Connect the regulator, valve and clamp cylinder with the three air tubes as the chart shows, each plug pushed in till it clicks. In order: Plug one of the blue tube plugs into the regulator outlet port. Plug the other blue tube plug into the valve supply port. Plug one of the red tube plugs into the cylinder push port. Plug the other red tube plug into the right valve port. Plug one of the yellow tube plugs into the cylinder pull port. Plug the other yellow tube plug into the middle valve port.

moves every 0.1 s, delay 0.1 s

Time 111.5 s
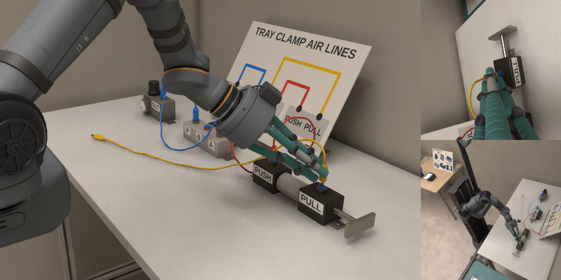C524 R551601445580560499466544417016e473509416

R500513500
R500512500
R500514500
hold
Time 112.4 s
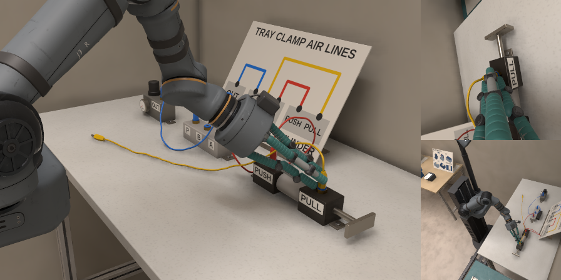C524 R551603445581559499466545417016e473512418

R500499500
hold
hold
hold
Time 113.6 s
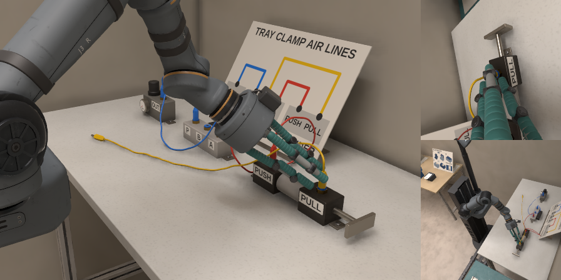C524 R549601445578563499463544418028e473508416

R470475506504503512500
R462475513505504514500
R459480519504504514500
R457486525504504514500
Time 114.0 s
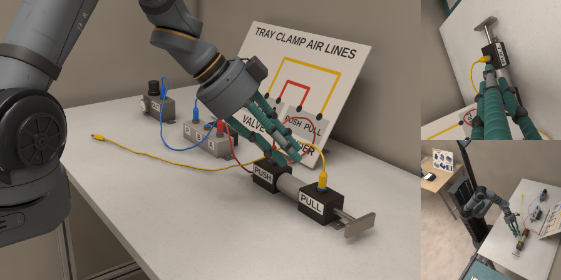C524 R536592449566575500453541422028e469497412

R457492527504504514500
R457495530504503514500
R458497531504503514500
R459499532504504514500
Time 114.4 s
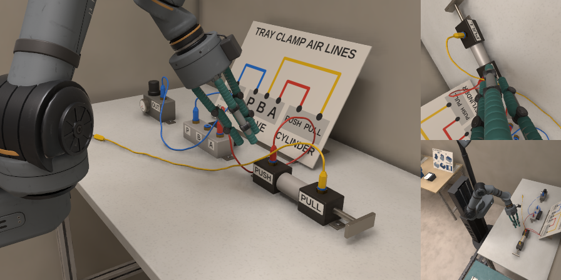C524 R517588460550587502442535427028e465490412

R459501532504504514500
R459502533504503514500
R460503533505503514500
R460504534505504515500
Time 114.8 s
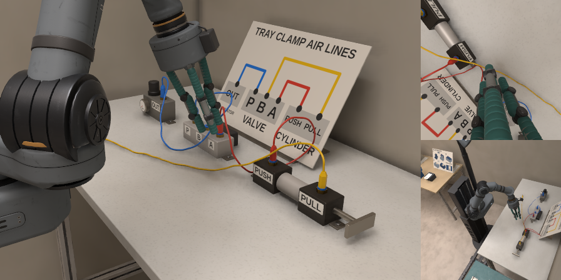C524 R499589473532595505432526432028e465490418

R461505533504504514500
R461506533505503514500
R462506533505503514500
R462507533505503514500
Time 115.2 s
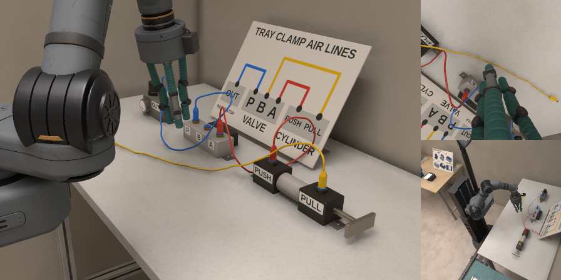C524 R479591489509599510423514437028e465493429

R463508533505503514500e500514517
R462509534505503514500e500513518
R462509533505504514500e500514519
R463511534505504514500e500515520
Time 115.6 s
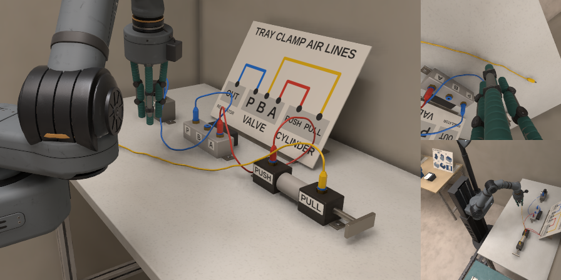C524 R464594501492598515419503441028e465497435

R464513533506503514500
R464514533506503514500
R464515532506504514500
R466518531505504514500
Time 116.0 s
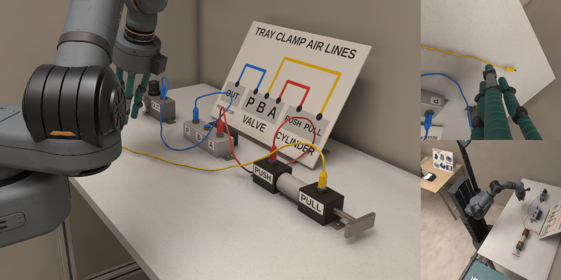C524 R446600517471593523417488446028e464506447

R469520529505504514500
R475520524506504514500
R482519517506503513500
R490515509505503511500
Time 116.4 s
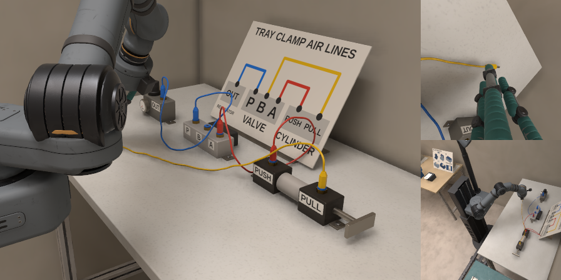C524 R434608527455584530418474448028e465516454

R495511504503502508500
R499506501502501505500
R500502500
hold
